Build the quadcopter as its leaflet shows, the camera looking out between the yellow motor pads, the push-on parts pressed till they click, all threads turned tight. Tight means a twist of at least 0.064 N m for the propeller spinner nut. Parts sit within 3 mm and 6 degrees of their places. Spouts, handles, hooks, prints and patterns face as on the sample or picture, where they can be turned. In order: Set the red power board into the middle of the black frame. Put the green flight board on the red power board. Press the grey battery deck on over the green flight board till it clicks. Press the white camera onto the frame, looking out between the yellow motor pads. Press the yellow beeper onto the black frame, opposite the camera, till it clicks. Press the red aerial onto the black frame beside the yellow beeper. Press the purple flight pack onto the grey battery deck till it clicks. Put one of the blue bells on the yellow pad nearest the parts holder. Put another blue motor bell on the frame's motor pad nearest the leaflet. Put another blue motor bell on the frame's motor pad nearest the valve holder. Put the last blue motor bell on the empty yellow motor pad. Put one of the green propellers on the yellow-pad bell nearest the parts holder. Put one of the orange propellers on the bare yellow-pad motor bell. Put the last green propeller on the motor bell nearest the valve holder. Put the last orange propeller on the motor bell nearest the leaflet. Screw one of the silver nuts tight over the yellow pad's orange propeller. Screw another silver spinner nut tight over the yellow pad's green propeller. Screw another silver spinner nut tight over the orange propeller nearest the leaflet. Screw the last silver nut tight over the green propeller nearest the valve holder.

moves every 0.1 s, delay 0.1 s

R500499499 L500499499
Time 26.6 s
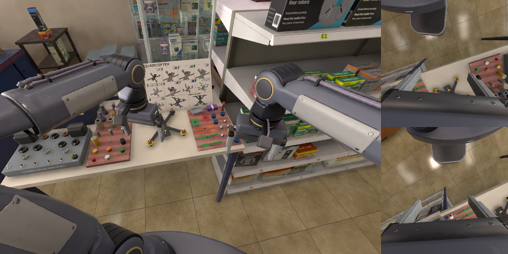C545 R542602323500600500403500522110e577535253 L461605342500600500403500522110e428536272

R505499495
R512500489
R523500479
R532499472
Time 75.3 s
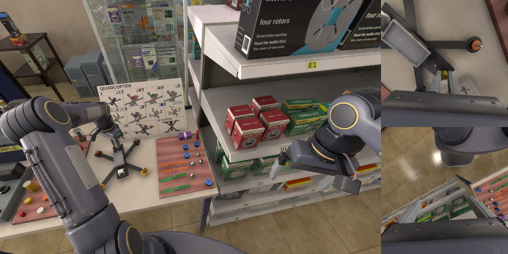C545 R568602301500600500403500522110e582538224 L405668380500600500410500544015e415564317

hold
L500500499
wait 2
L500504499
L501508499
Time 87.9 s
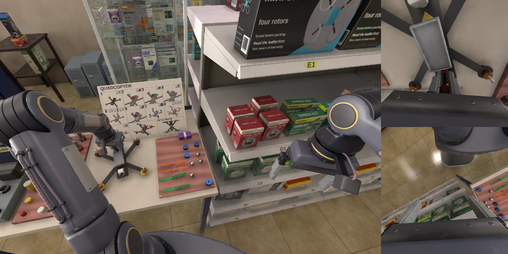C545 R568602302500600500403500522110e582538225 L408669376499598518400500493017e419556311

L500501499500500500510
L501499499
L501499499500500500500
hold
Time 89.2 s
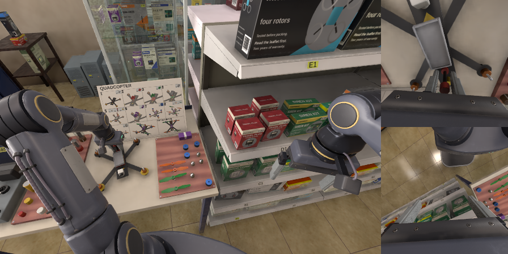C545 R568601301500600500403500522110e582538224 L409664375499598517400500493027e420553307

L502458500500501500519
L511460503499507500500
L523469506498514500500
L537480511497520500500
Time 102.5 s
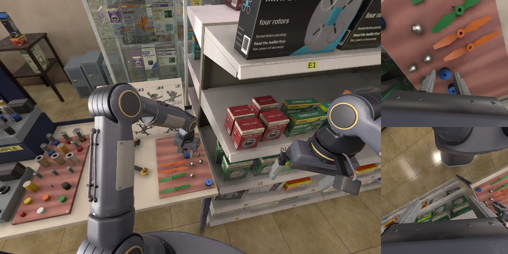C545 R568602301500600500403500522110e582538224 L495673370500600500407500536040e456560327

hold
hold
L500499499500500500460
hold
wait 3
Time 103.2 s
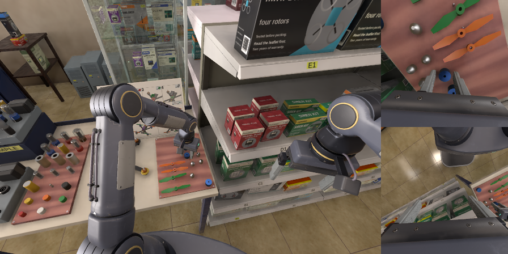C545 R568602301500600500403500522110e582538224 L495673370500600500407500536036e456560327

hold
hold
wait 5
L497489499
L494478497500501500500
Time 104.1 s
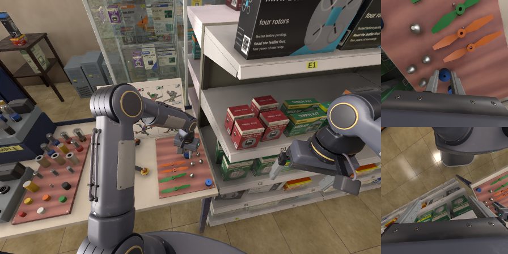C545 R568602301500600500403500522110e582538224 L494673370500600500407500536026e456560327

L485473492
L475474487500502500500
L461476481500502500500
L451478476500503500500
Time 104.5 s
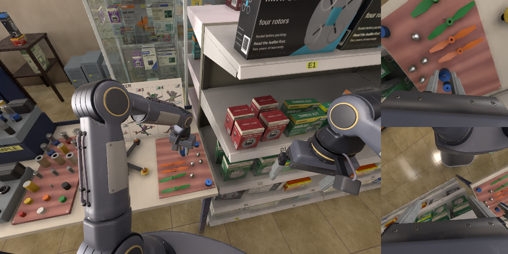C545 R568602301500600500403500522110e582538224 L487662366500600500407500538026e447551318

L445482473
L441485471499502500500
L442490471499502500500
L448494474500502500500
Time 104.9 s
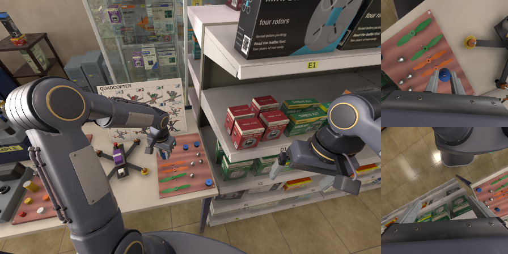C545 R568602301500600500403500522110e582538224 L463655355501600500409500541026e433544302

L458500479500502501500
L469506484500502501500
L482510491
L493510496500501500500
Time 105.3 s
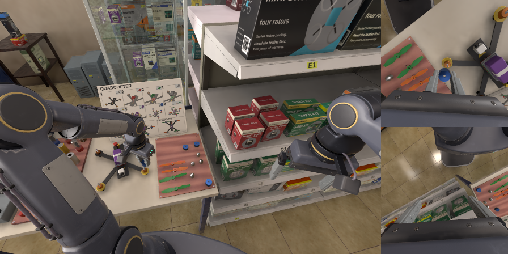C545 R568602301500600500403500522110e582538225 L447657347500600501410500543026e429542295

L499507499
hold
L500499499
hold
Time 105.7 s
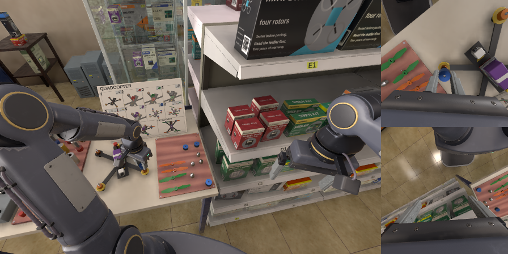C545 R568602301500600500403500522110e582538224 L446659347500600500410500544026e428542296

hold
hold
L501506500
L501513501
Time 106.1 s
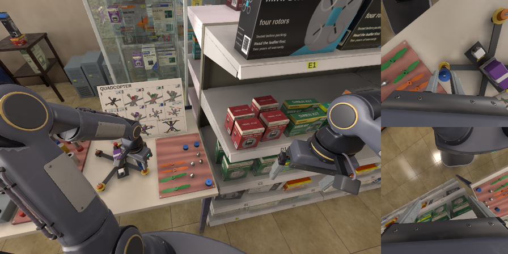C545 R568602301500600500403500522110e582538225 L447660347500600500410500544026e429543297

L501514501
L500511500
L500511498
L500511499
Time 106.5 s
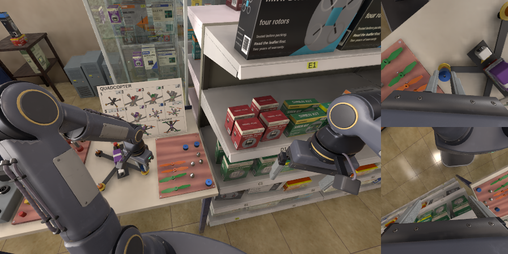C545 R568602301500600500403500522110e582538224 L447665347500600500410500544026e429545302

L500509499
L499506499
L499503499
L500501499
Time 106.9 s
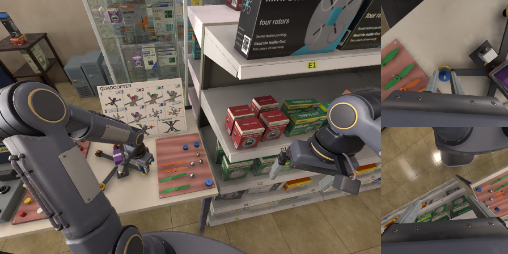C545 R568602301500600500403500522110e582538224 L447668347500600500410500544026e429546304

hold
hold
L500500499500500500511
hold
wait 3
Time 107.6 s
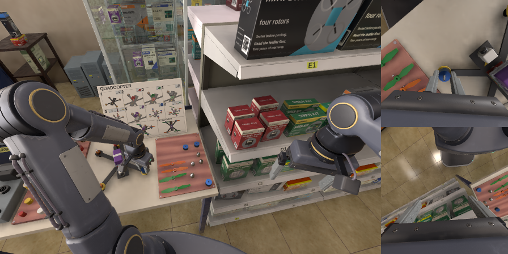C545 R568602301500600500403500522110e582538224 L447669347500600500410500544037e429546304

hold
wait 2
L502491501
L506483504500500500503
L516482511500501500500
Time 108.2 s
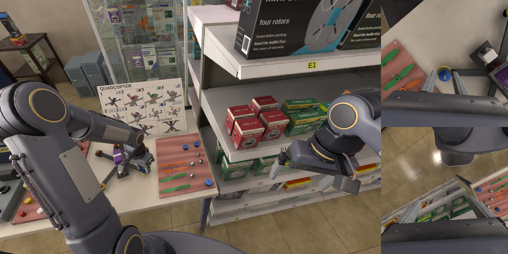C545 R568602301500600500403500522110e582538224 L448665348500600500410500544037e430545303

L528486520500503500500
L541490531500504500500
L547494536500504500500
L550498538500504500500e522518534
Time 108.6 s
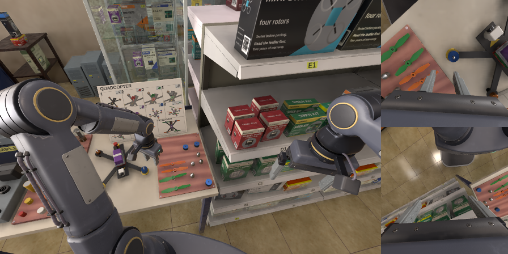C545 R568602301500600500403500522110e582538224 L461661358500600500412500547040e436548310

L552500539500504500500
L550503538500504500500
L546506534501504500500
L537509527501504500500
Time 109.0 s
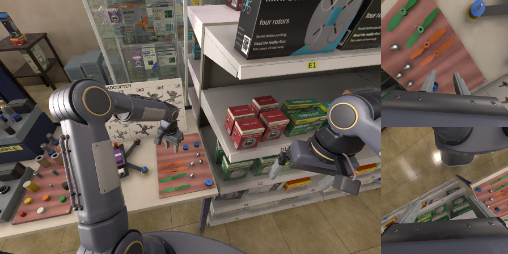C545 R568602301500600500403500522110e582538224 L482662374500600499415500553040e447557324

L528511521501503500500
L516511513501502499500
L507509506
L501505501500501500500
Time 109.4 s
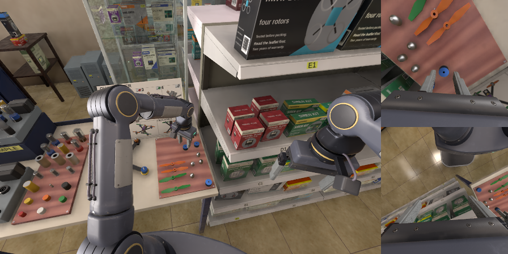C545 R568602301500600500403500522110e582538224 L492667382500600500417500556040e453564330

hold
hold
hold
L500507500
